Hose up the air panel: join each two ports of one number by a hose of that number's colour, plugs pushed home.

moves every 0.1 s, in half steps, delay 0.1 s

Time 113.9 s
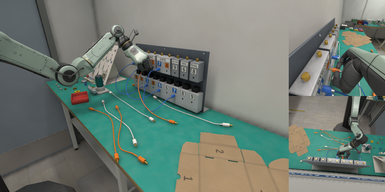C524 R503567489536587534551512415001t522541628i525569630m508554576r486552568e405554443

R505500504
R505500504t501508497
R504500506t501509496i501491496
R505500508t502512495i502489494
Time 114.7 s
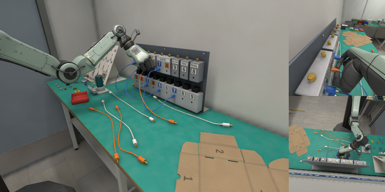C524 R505567491536587534551512415000t521542628i526569631m508554576r486551567e407552444

R513500516t505519490i502481488
R515500516t506519490
R512502513
R512500513
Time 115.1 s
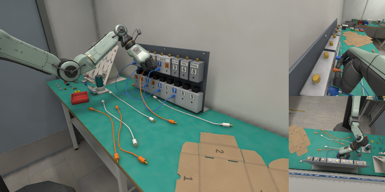C524 R506567492536587534551512415000t519543627i525569631m508554576r486551567e407550445

hold
hold
hold
R506500507
R502500501
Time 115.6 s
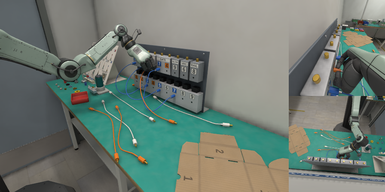C524 R506567492536587534551512415000t518543627i525570631m508554576r486551567e408550445

R498500499
R495500496t505514493i502485491
R495500496t501505498i500495498
Rt498500499i499500500
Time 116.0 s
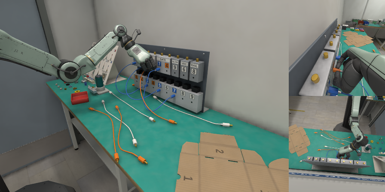C524 R506567491536587535551512415000t521542628i528569631m508554576r486551567e407552444

Rt498499500i497501500
Ri499501500
Rt500499499i500501499
Rt500497499i500503499
